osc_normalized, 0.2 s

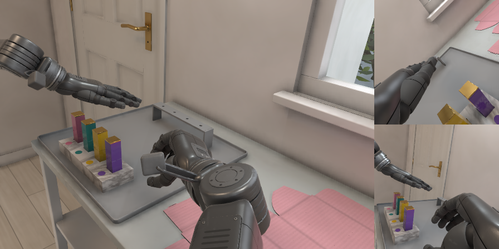R 430 -185 159, -8 71 -70, 66 57 50, 36, tips 15 21 124, 21 72 125, 4 72 125, -12 73 122, -28 75 109. L 462 75 133, 21 -7 -97, -93 29 -22, 29, tips 55 -104 74, 26 -142 99, 4 -154 102, -17 -145 97, -40 -123 85. Base. Camera 149 -551 472, 62 65 -44, 74 -68 5

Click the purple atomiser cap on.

[0.000, 0.000, 0.000, 0.000, 0.000, 0.000, 0.24, 0.000, 0.000, 0.000, 0.000, 0.000, 0.000, 0.000, 0.000, 0.000, 0.000, 0.000, 0.000, 0.000, 0.000, 0.000, -0.068, 0.091, 0.084, 0.040, 0.087, -0.192, 0.40, 0.000, 0.000, 0.000, 0.000, 0.000, 0.000, 0.000, 0.000, 0.000, 0.000, 0.000, 0.000, 0.000, 0.000, 0.000, 0.000, 0.000, 0.000]
